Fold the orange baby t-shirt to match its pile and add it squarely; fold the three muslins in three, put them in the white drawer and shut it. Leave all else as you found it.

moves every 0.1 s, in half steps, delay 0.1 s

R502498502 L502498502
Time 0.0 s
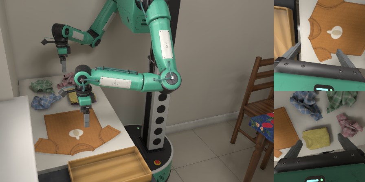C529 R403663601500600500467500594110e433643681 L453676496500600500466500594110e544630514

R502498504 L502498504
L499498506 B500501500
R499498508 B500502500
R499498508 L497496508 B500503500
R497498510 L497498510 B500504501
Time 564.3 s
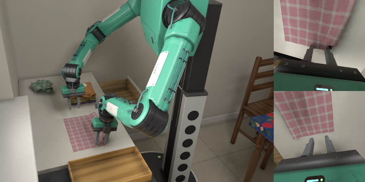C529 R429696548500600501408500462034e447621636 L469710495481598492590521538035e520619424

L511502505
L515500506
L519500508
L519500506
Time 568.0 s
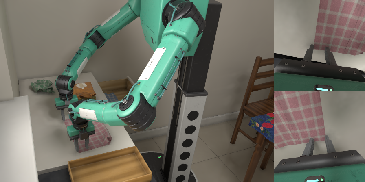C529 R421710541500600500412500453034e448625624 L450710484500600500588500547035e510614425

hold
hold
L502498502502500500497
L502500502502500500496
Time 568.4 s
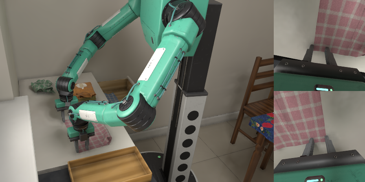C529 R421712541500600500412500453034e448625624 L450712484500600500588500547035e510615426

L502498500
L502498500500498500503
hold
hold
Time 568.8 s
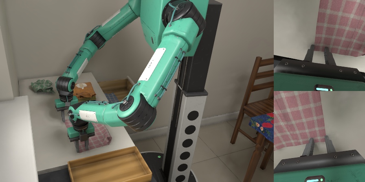C529 R421712541500600500412500453034e448625624 L450712484500600501588500548034e510615426

hold
hold
L502498502
L502498504
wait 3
R502500502 L502500500
R502502502 L502502500
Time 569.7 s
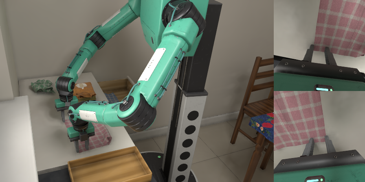C529 R421712541500600500412500453034e448625624 L450712484500600501588500548034e510615426

R502504500 L502504500
R500504500
R500506502
hold
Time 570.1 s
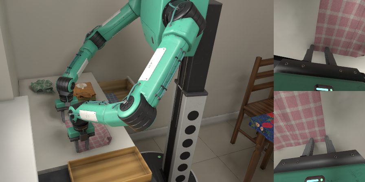C529 R421713541500600500412500453034e448625623 L450712484500600501588500548034e510615426

hold
R500504502
hold
hold
R502504502500500500494 L502504500500500500494
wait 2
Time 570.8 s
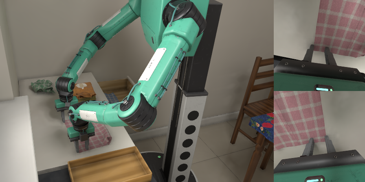C529 R421713541500600500412500452034e448626623 L450712484499600500588500548028e510615426

hold
R502504502500500502496 L504504502500500498496
hold
R500504502500500500500
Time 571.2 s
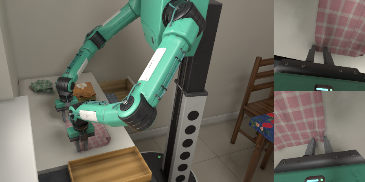C529 R421713541500600500412500452024e448626623 L450712484500600500588500548024e510615426

hold
R502504502500500500495 L504504500500500500495
hold
hold
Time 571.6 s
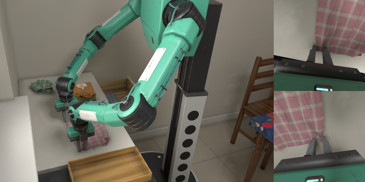C529 R421713541500600500412500452020e448626623 L450712484500600500588500548019e510615426

hold
R502504502500500500495 L502504500500500500495
hold
hold
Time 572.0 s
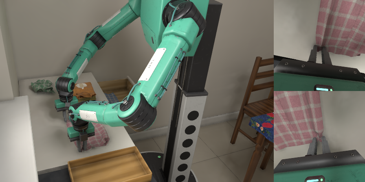C529 R421713541500600500412500452015e448626623 L450712484499600501588500548015e510615426

hold
R502504502500500500495 L504504500500500498495
hold
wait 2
R502504504500500500497 L502504500498500500497
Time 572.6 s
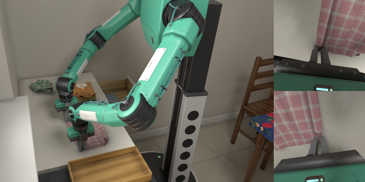C529 R421713541500600500412500452010e448626623 L450712484500600501588500548010e510615426

L502504500498500500506
R500506504500500500503
hold
R502504504500502500495 L504504500500500500495
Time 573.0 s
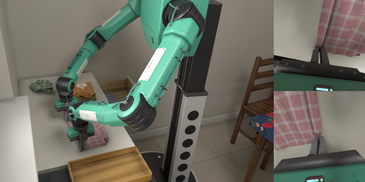C529 R421713541500600500412500452007e448626623 L450712484500600500588500548006e510615426

R502504504
hold
hold
R502506502502500502500
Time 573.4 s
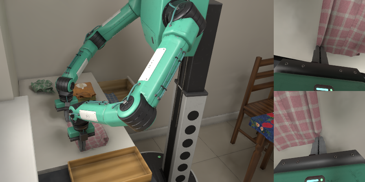C529 R421713541501600499412500453001e448626623 L450712484500600500588500548001e510615426

hold
R502504504 L502506500
hold
L502504500
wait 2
R504498504498500504500 L506498501498500504500
